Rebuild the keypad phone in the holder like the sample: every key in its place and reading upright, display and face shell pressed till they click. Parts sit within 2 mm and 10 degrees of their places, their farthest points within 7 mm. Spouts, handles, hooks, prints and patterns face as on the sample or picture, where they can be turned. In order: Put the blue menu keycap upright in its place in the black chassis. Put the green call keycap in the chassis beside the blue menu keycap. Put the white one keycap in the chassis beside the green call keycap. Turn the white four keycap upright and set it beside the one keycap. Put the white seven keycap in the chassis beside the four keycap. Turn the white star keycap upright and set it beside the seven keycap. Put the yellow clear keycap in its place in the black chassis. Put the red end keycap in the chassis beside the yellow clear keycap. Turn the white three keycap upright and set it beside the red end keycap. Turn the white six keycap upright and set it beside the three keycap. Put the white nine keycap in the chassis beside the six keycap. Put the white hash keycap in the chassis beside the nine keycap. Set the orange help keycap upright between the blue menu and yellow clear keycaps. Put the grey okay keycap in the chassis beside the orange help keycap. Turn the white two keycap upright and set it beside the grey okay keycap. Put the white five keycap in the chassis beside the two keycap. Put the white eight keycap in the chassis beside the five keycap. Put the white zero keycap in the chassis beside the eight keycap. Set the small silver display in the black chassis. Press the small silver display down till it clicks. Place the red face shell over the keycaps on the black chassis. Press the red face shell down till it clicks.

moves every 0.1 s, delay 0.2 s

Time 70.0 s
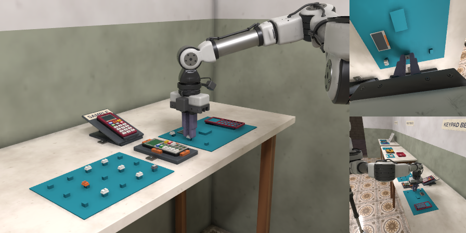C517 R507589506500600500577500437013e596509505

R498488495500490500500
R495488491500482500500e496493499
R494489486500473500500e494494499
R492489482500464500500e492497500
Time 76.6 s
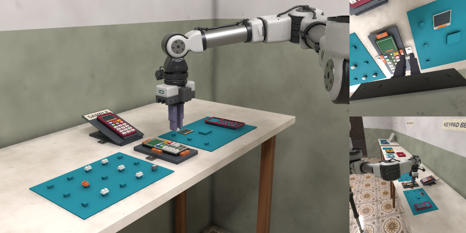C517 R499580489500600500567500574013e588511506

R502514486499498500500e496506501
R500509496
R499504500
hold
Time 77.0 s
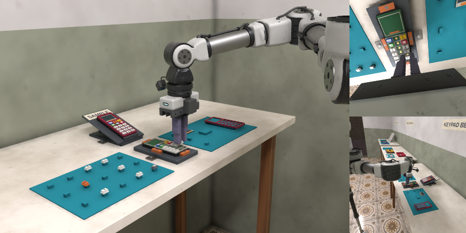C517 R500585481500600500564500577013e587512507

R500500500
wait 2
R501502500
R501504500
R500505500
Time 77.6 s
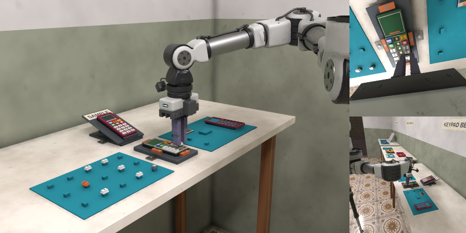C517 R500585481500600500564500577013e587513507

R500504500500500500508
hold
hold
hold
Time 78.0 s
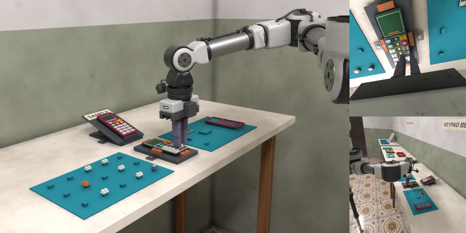C517 R500587481499600500564500577013e587513507

hold
R500500500
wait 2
R500497500
R499493500
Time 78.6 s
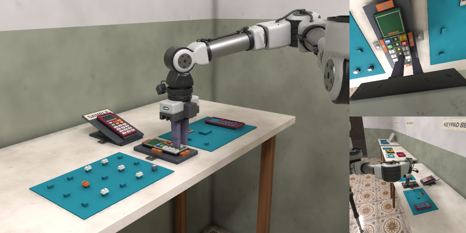C517 R500587481500600500564500577021e587513507

R495488497
R490485493
R481485485
R473488479e467493497
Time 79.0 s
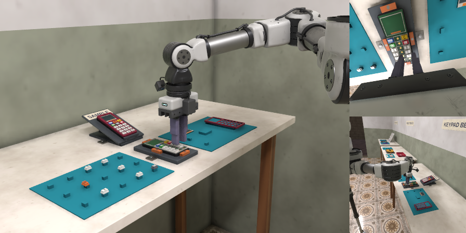C517 R499584480499600500564500577021e586512507

R463492471e454493494
R457495467e447496491
R454501464e443502488
R455505465e446504486
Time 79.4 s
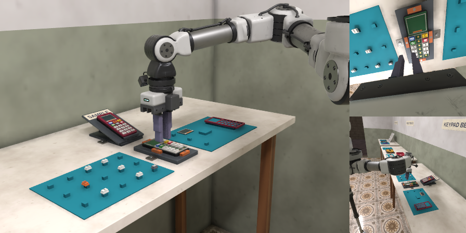C517 R484579469500600500564500577021e568509504

R460509469
R466512474
R477516482
R486517489
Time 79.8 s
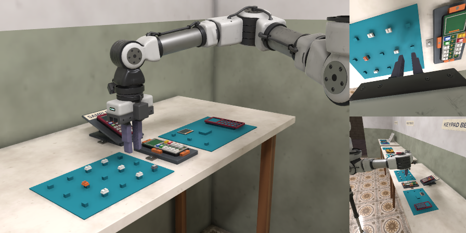C517 R468582455500600500564500577021e547512499

R494514495
R497510498
R500507501
R500505500
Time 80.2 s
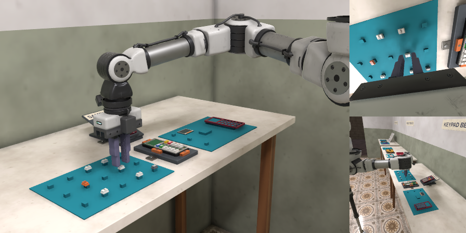C517 R464588452500600500564500577021e543516497

hold
R500501500
hold
hold
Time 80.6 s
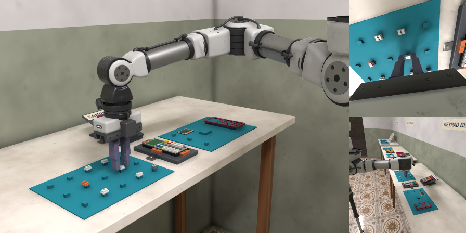C517 R464590452500600500564500577021e542517497

R500500500500500500490
hold
hold
hold
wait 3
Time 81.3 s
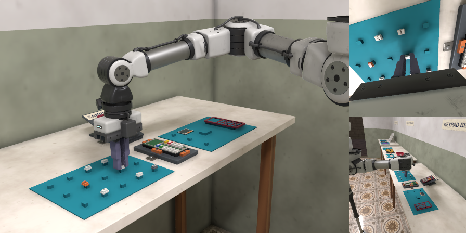C517 R464590452500600500564500577013e543517497

hold
R500496500e500494499
R501492501
R505487503
R510484507
R520483514
R530484520
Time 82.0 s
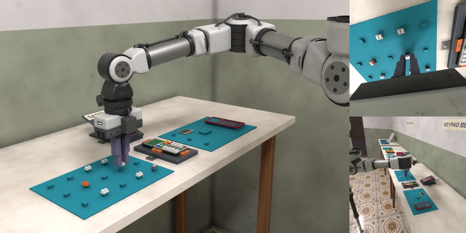C517 R465586453500600500564501577013e545514498

R540487526e544489514
R546490530e551489513
R549495533e556491511
R548499533500500499500
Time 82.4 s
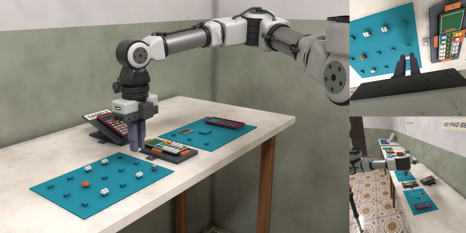C517 R476580461499600500564501577013e557511502

R543504529
R536508523
R525512516
R515514510
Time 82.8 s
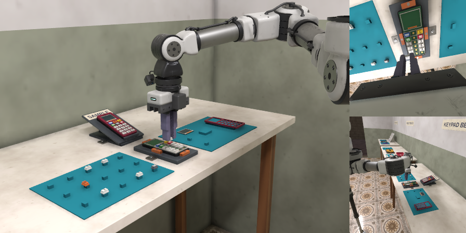C517 R497580475500600500564500577013e584510506

R507512505
R502508502
R500504500
hold
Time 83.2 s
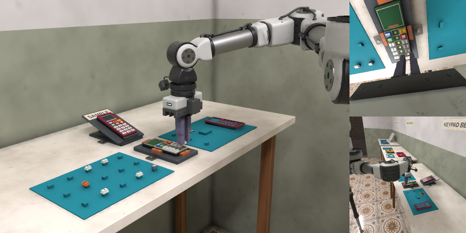C517 R502585479500600500564500577013e589513507

R500500500
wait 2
R500502500
R500504500e499499500
R500505500e499499500
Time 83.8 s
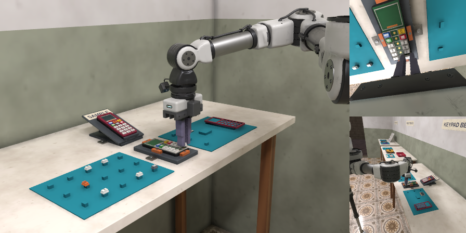C517 R502585479500600500564500577013e588513507

R500504500500500500508
hold
R500503500
hold
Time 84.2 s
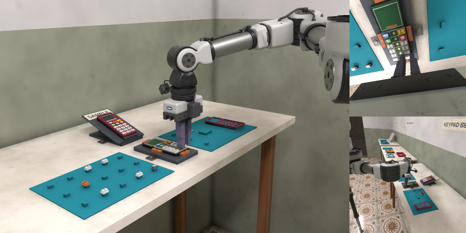C517 R502586479500600500564500577013e588513507

hold
hold
R500497500
R499493499
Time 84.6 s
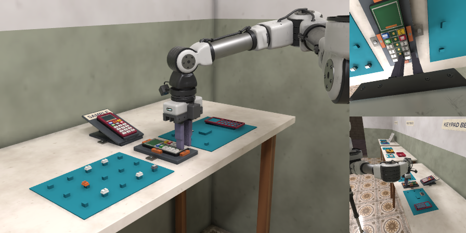C517 R502587479500600500564500577021e588513507

R496488497500497500500
R490485492500492500500
R481485484500485500500
R472487477500478500500e466496498
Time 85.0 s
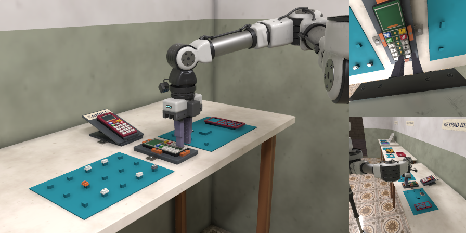C517 R501584478500600500562500579021e586511507

R463489469500470500500e452497495
R457491464500465500500e446501493
R454494461500462500500e441504489
R453497461500462500500e443506486
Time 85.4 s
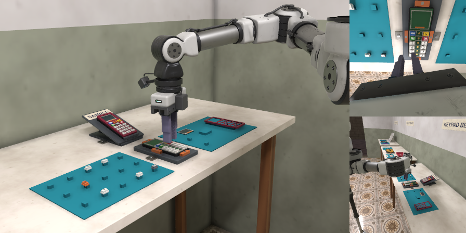C517 R489578468500600500531500595021e568511505

R453500461500462501500e444508482
R453504461500463501500e445510478
R453507461500463501500e446511474
R454509462500463500500e449512471
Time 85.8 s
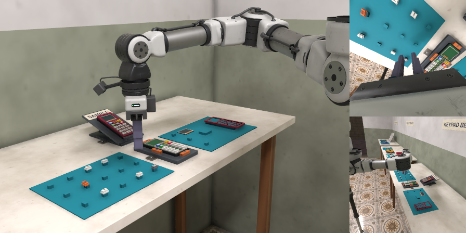C517 R470578451500600500477500597021e545514498

R460512466500467500500e457511472
R467514472500472501500
R476515481500481501500
R485516488500488501500
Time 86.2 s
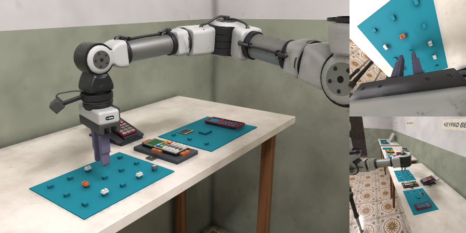C517 R453582436501600500434500575021e526518486

R493514495
R498510498
R500507500500500500500
R500505500
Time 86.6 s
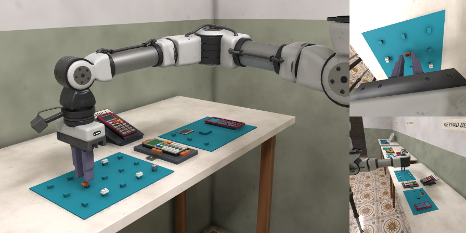C517 R447588431500600500423500564021e522522483

hold
hold
hold
hold
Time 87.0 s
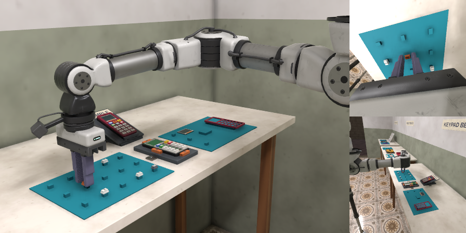C517 R447589431500600500423500564021e522523483

hold
R500501500500500500490
hold
hold
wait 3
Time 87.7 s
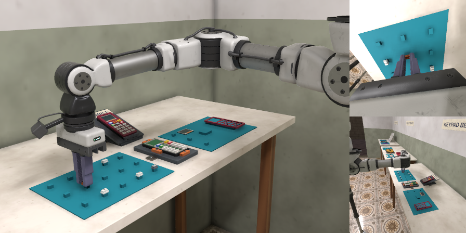C517 R447590431500600500423500564013e522523483

R500497500
R501493501
R504487505500504500500
R508483511500509500500e510488508
R517482522500519500500e522485517
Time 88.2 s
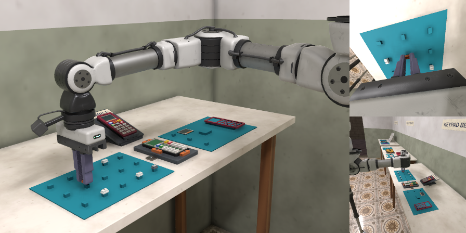C517 R448587432500600500424500565013e523522483

R525483533500528500500e531485523
R533486544500536500500e544488530
R539488550500542500500e550488530
R542492554500545500500e555489528
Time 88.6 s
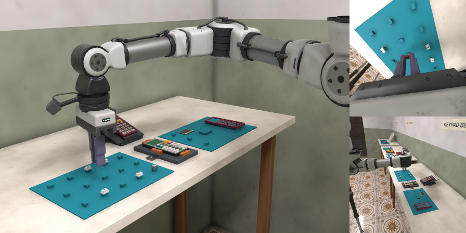C517 R455581442500600500446499584013e530518489

R542495554500546500500e556491524
R541499554499546499500e556493520
R540503553499545499500e553494515
R536508547500540499500e548497511
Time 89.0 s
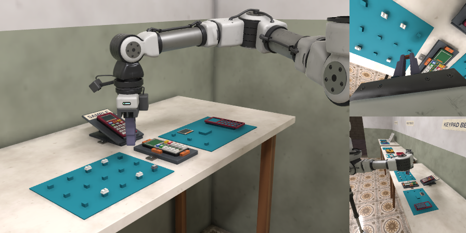C517 R472577464499600501508500600013e552513501

R530511539500533500500e539500507
R521514527500523500500
R513515517500514500500
R506512507500506500500
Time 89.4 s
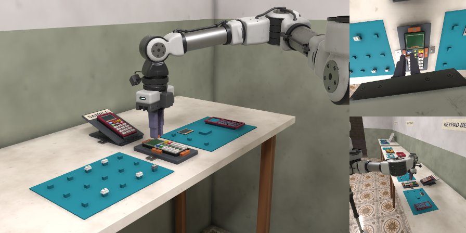C517 R486582484499600500560501580013e575512506

R502508502
R500504500
hold
hold
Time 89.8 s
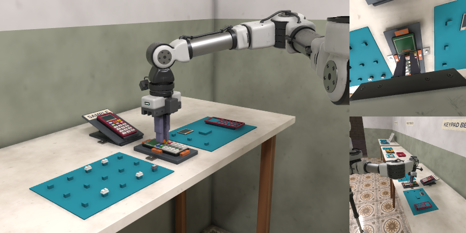C517 R488585486499600500564501577013e576514507

hold
R500501500
R500502500501500499500
R500503500
R499502500500500500508
hold
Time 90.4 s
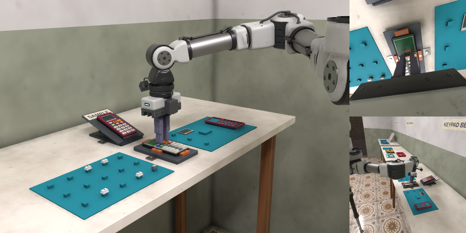C517 R488586486500600500564500577013e576514507

hold
hold
hold
hold
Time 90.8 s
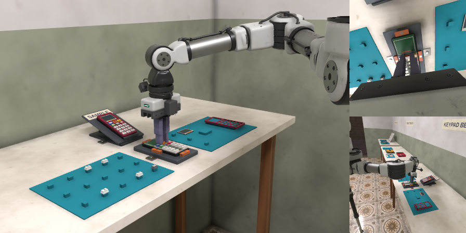C517 R488586486500600500564500577017e576515507

hold
hold
R500497500
R500493498
R499487492
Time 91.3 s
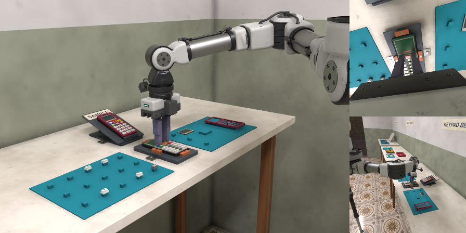C517 R488586486500600500564500577021e576515507

R498484482
R496487465e486488496
R494493450500501500500e478490495
R493502441e470496494
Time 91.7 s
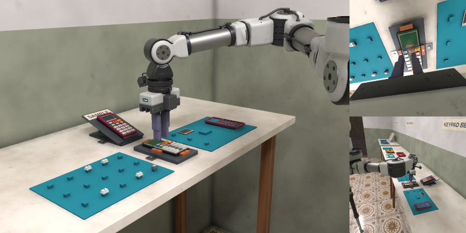C517 R487581478500600500564500577021e573511506

R493509443e467501493
R495516456e472504494
R497519472
R499516487
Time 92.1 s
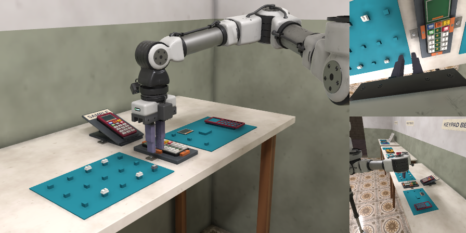C517 R484583456500600501565500576021e561510503

R500511496
R500507500
R500505501
hold
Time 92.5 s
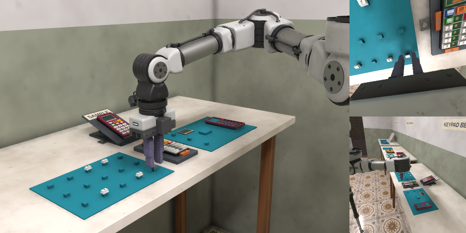C517 R484589453500600500565500576021e558513503

R500501500
hold
hold
R500500500500500500490
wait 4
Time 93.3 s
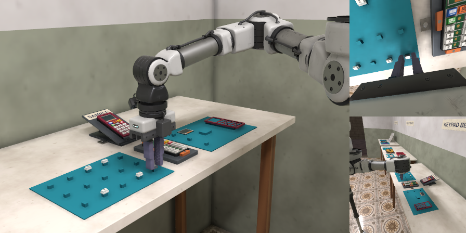C517 R484589453500600500565500576021e558514503

hold
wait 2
R500497500
R500492502
R501486508
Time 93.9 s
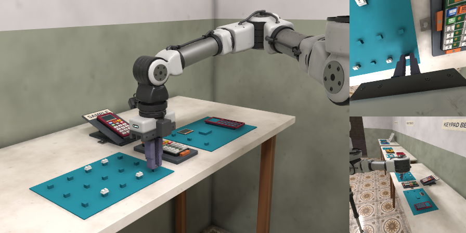C517 R484589453500600500565500576013e558514503

R503481517
R507480533e525490504
R510484547e534492506
R512492555e535498506
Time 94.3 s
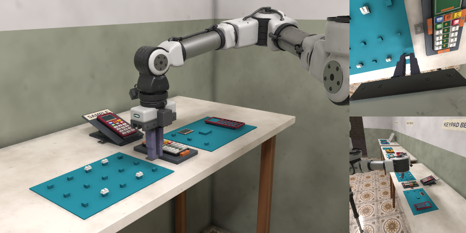C517 R485582460500600500565500576013e564511504

R511500554e530503505
R508509541
R505514526
R503513511
